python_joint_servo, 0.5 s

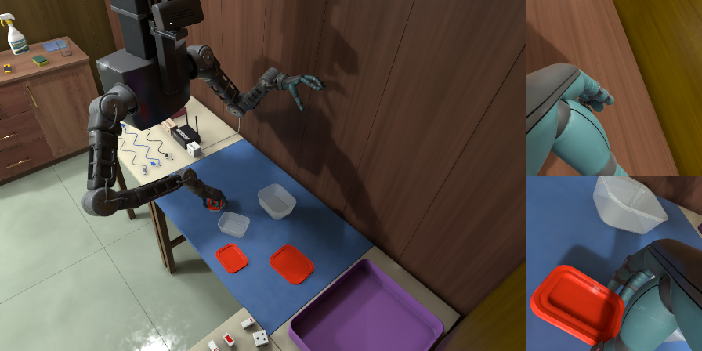R joints 34 46 -89 120 1 -53 62, 342 -61 46, 3 2 -100, 83 55 4, 58, tips 15 9 124, 24 84 126, 6 80 125, -10 40 61. L joints 18 25 0 130 16 -41 28, 590 242 557, 88 -28 -38, -43 -10 -90, 96, tips 15 12 123, 21 -106 124, 4 -106 125, -13 -107 122. Torso joints 450. Base. Camera 1040 -880 1312, -35 62 -70, 84 54 6
right.servo_j([0.596, 0.811, -1.550, 2.093, 0.019, -0.930, 1.076])
right.gripper.move(0.058)
right.move_thumb(0.015, 0.009, 0.124)
right.move_index(0.024, 0.084, 0.126)
right.move_middle(0.006, 0.080, 0.125)
right.move_ring(-0.010, 0.040, 0.061)
left.servo_j([0.306, 0.437, 0.001, 2.272, 0.274, -0.710, 0.490])
left.gripper.move(0.096)
left.move_thumb(0.015, 0.012, 0.123)
left.move_index(0.021, -0.106, 0.124)
left.move_middle(0.004, -0.106, 0.125)
left.move_ring(-0.013, -0.107, 0.122)
torso.move(0.450)
base.move(0.000, 0.000, 0.000)

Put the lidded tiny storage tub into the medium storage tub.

right.servo_j([0.617, 0.831, -1.534, 2.155, 0.060, -0.974, 1.055])
right.gripper.move(0.043)
right.move_thumb(0.016, 0.020, 0.124)
right.move_index(0.024, 0.076, 0.125)
right.move_middle(0.006, 0.077, 0.125)
right.move_ring(-0.010, 0.042, 0.056)
